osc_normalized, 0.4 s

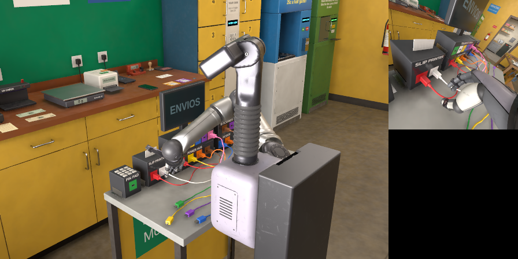R 498 -145 936, 40 6 -91, 23 -97 3, 25, tips 12 21 104, 20 58 106, 6 59 106, -8 34 55. Base. Camera -466 741 1617, 64 -68 -36, -73 -68 -1

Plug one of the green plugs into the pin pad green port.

[-0.138, 0.018, 0.013, -0.009, 0.029, 0.467, 0.36, 0.000, 0.000, 0.000, 0.000, 0.000, 0.000, 0.000, 0.000, 0.000, 0.000, 0.000, 0.000, 0.000, 0.000, 0.000]
